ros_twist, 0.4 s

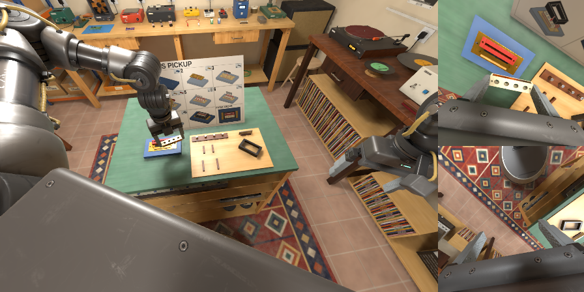R 390 -238 236, 0 0 -100, 0 100 0, 110. L 426 349 83, 0 -1 -100, 73 -68 0, 83. Base. Head 21 54. Camera 119 26 596, 55 21 -81, 35 -94 0

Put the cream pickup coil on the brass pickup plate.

right_twist: {linear: {x: 0.000, y: 0.000, z: 0.000}, angular: {x: 0.00, y: 0.00, z: 0.00}}
right_gripper: {position: 0.110}
left_twist: {linear: {x: -0.027, y: 0.109, z: -0.042}, angular: {x: 0.01, y: -0.01, z: -0.66}}
left_gripper: {position: 0.073}
cmd_vel: {linear: {x: 0.000, y: 0.000}, angular: {z: 0.000}}
head: {pan: 0.00, tilt: 0.00}
